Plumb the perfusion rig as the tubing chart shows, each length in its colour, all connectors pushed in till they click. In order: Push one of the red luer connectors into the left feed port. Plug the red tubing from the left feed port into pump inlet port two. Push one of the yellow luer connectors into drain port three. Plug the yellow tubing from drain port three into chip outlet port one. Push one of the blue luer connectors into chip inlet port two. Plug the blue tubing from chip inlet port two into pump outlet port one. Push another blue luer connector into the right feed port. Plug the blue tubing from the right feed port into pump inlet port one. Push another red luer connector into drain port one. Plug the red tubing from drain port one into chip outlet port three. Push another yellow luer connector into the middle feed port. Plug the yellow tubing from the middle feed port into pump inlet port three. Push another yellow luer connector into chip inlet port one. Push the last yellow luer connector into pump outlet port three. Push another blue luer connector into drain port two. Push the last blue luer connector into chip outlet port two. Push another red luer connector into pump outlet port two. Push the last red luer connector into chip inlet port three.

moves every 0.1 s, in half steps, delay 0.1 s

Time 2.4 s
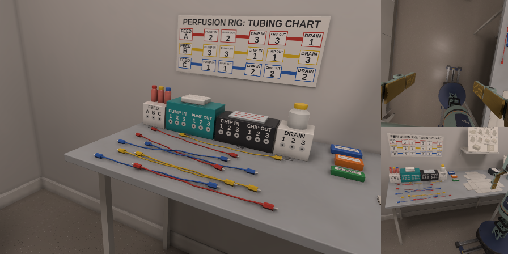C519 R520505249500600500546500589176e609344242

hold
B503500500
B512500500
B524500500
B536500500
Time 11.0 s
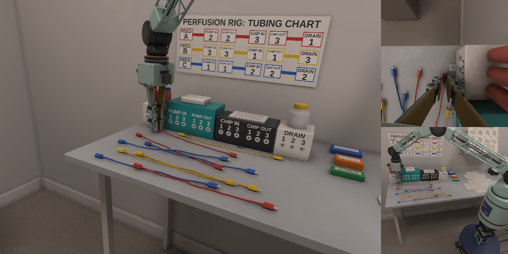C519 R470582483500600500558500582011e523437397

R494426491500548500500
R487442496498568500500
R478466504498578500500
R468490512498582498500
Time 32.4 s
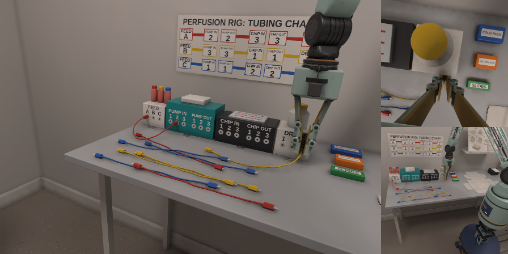C519 R591576425501600500589500455011e594382382

R507500517
R510500523506502497500
R513500526
R513500528508500497500
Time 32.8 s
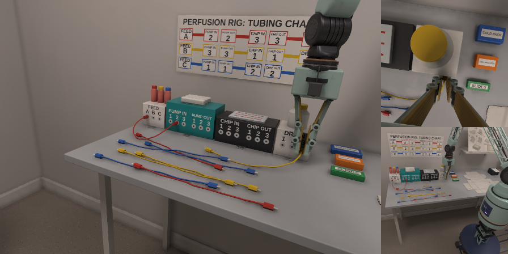C519 R591576426500600500589499455011e594382382

R513500528508500499500
hold
R506500513506502497500
R501498506502500498500
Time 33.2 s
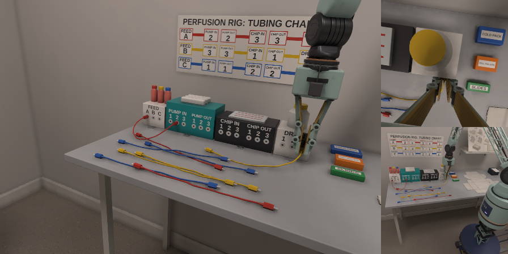C519 R592576427500600500589500455011e595382383

R498498500500500500500
R497498496
hold
hold
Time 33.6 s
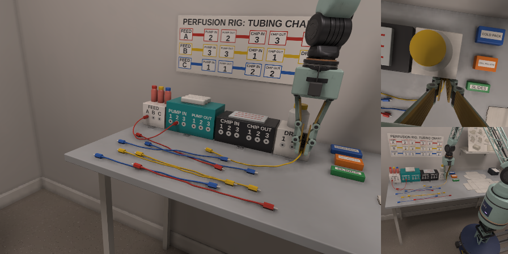C519 R592576427500600500589500455011e595382382

R499498496498500500510
R497498496498500502508
hold
R497498496500500500500
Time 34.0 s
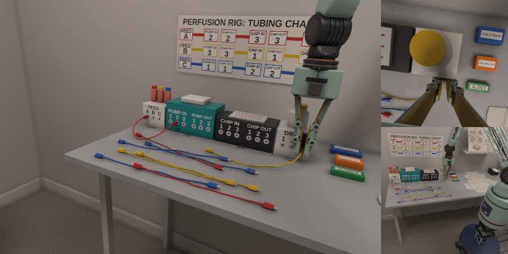C519 R592576427500600500589500455011e595382382

hold
hold
R499490494
R494472489
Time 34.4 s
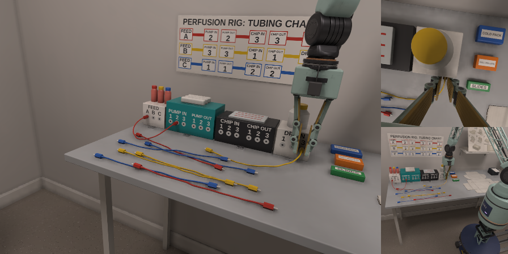C519 R591576426500600500589500455020e594382382

R470464491500492500500
R433472501500478500500
R399488515500458500500
R382498524500436500500
